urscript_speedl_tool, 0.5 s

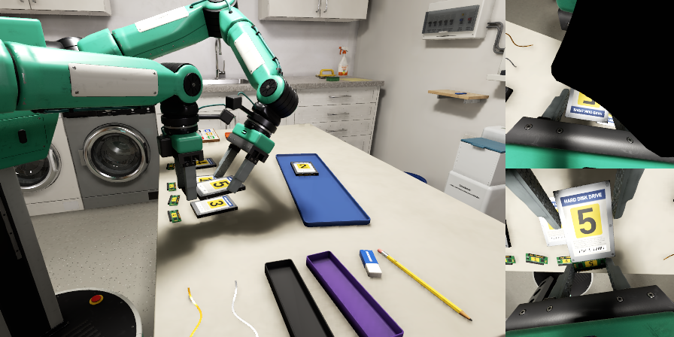R -136 267 551, 0 100 -2, 47 -2 -88, 54. L -57 262 582, -53 80 -29, -46 2 89, 69. Camera 1163, 0 38 93, 100 0 0

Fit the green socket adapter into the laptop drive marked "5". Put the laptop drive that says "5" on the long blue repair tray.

speedl(in_tool([-0.019, 0.000, -0.001, 0.00, -0.06, 0.04]), a=5) # right
rq_move(153) # right
speedl(in_tool([0.000, 0.000, 0.000, 0.00, 0.00, 0.00]), a=5) # left
rq_move(117) # left
